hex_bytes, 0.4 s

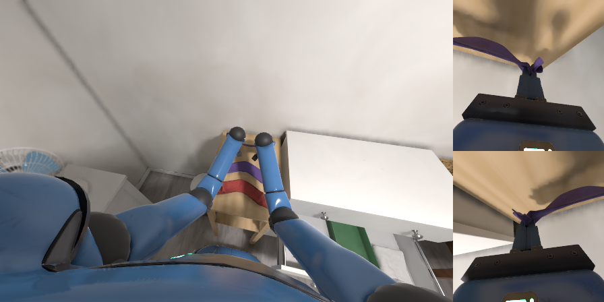R 224 658 566, 28 78 56, -89 -1 46, 4. L 46 659 614, -1 78 62, -100 0 0, 3. Base. Head 11 52. Camera 1054, 0 78 62, 100 0 0

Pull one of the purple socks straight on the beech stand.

9A2764687800800800EE59A287767B8097FD803FFF800800800800800
